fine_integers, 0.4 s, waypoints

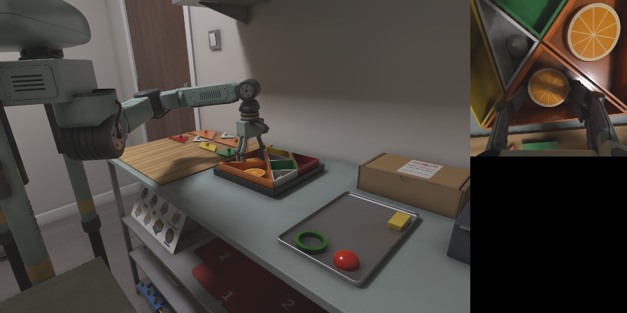R 647 233 31, 0 0 -100, -90 -45 0, 78. Base. Camera 471 -673 369, 12 94 -33, 99 -15 -6
64747,23273,3104,-26679,16521,26,7847,0,0,0

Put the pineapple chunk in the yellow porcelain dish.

64793,23274,4641,-26687,16519,25,4447,8,0,-3
